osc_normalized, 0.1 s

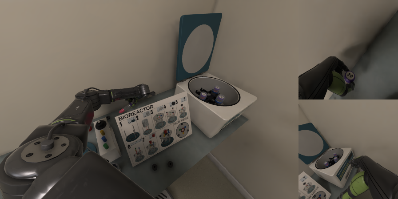R 421 -308 1140, 29 77 -58, 93 -36 -1, 96, tips 15 -12 123, 21 106 124, 4 106 125, -13 107 122, -28 104 102. L 482 428 868, -38 21 -90, -50 -87 0, 16, tips 15 -26 124, 15 -69 125, 7 -45 63, -10 -42 57, -22 -42 51. Base. Head 30 44. Camera 95 40 1432, 63 36 -69, 50 -87 0

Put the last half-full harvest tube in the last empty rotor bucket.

[0.000, 0.000, 0.000, 0.000, 0.000, 0.000, -1.00, 0.000, 0.000, 0.000, 0.000, 0.000, 0.000, 0.000, 0.000, 0.000, 0.000, 0.000, 0.000, 0.000, 0.000, 0.000, 0.007, -0.015, 0.037, -0.088, -0.146, -0.025, 0.98, 0.000, 0.000, 0.000, 0.000, 0.000, 0.000, 0.000, 0.000, 0.000, 0.000, 0.000, 0.000, 0.000, 0.000, 0.000, 0.000, 0.000, 0.000, 0.000, 0.000]
